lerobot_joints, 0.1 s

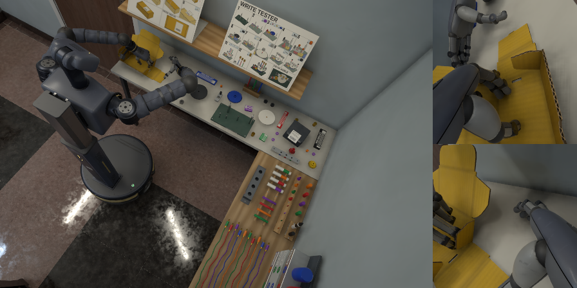R joints 98 35 -141 80 37 26 119, 596 -105 831, -25 73 -64, 95 31 -2, 96, tips 15 -36 106, 21 130 107, 4 130 109, -13 131 105, -31 125 84. L joints 74 33 -87 91 82 -47 -21, 558 36 819, 12 4 -99, -25 97 1, 42, tips 16 -17 124, 23 -74 125, 6 -75 125, -10 -41 66, -22 -39 60. Torso joints 632. Base. Camera -424 -789 2324, 42 9 -90, 44 -89 12
{"right_j1.pos": 98.0, "right_j2.pos": 34.5, "right_j3.pos": -141.1, "right_j4.pos": 79.8, "right_j5.pos": 36.6, "right_j6.pos": 26.4, "right_j7.pos": 118.5, "right_grip.pos": 100, "right_thumb_x.pos": 15.4, "right_thumb_y.pos": -36.1, "right_thumb_z.pos": 106.5, "right_index_x.pos": 21.2, "right_index_y.pos": 129.5, "right_index_z.pos": 107.0, "right_middle_x.pos": 3.8, "right_middle_y.pos": 130.1, "right_middle_z.pos": 108.5, "right_ring_x.pos": -12.9, "right_ring_y.pos": 131.1, "right_ring_z.pos": 104.7, "right_little_x.pos": -30.6, "right_little_y.pos": 124.8, "right_little_z.pos": 83.6, "left_j1.pos": 73.7, "left_j2.pos": 32.7, "left_j3.pos": -87.5, "left_j4.pos": 91.2, "left_j5.pos": 81.9, "left_j6.pos": -47.1, "left_j7.pos": -21.4, "left_grip.pos": 44, "left_thumb_x.pos": 15.7, "left_thumb_y.pos": -17.3, "left_thumb_z.pos": 124.4, "left_index_x.pos": 23.3, "left_index_y.pos": -74.2, "left_index_z.pos": 125.3, "left_middle_x.pos": 6.1, "left_middle_y.pos": -75.0, "left_middle_z.pos": 125.3, "left_ring_x.pos": -9.6, "left_ring_y.pos": -40.6, "left_ring_z.pos": 66.3, "left_little_x.pos": -21.7, "left_little_y.pos": -38.7, "left_little_z.pos": 59.6, "t1.pos": 631.7, "forward.pos": 0.0, "left.pos": 0.0, "turn_left.pos": 0.0}

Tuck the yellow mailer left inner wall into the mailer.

{"right_j1.pos": 97.7, "right_j2.pos": 34.0, "right_j3.pos": -141.3, "right_j4.pos": 78.9, "right_j5.pos": 36.6, "right_j6.pos": 26.8, "right_j7.pos": 118.9, "right_grip.pos": 99, "right_thumb_x.pos": 15.3, "right_thumb_y.pos": -36.4, "right_thumb_z.pos": 106.3, "right_index_x.pos": 21.5, "right_index_y.pos": 129.6, "right_index_z.pos": 107.6, "right_middle_x.pos": 4.5, "right_middle_y.pos": 129.8, "right_middle_z.pos": 108.5, "right_ring_x.pos": -12.8, "right_ring_y.pos": 130.3, "right_ring_z.pos": 104.5, "right_little_x.pos": -30.2, "right_little_y.pos": 125.0, "right_little_z.pos": 83.5, "left_j1.pos": 72.3, "left_j2.pos": 32.0, "left_j3.pos": -87.9, "left_j4.pos": 89.4, "left_j5.pos": 82.1, "left_j6.pos": -46.6, "left_j7.pos": -23.0, "left_grip.pos": 44, "left_thumb_x.pos": 15.1, "left_thumb_y.pos": -17.8, "left_thumb_z.pos": 124.3, "left_index_x.pos": 23.7, "left_index_y.pos": -75.5, "left_index_z.pos": 125.8, "left_middle_x.pos": 6.1, "left_middle_y.pos": -74.3, "left_middle_z.pos": 125.3, "left_ring_x.pos": -9.7, "left_ring_y.pos": -40.6, "left_ring_z.pos": 65.9, "left_little_x.pos": -20.9, "left_little_y.pos": -38.9, "left_little_z.pos": 60.2, "t1.pos": 631.4, "forward.pos": -0.1, "left.pos": 0.0, "turn_left.pos": 0.0}
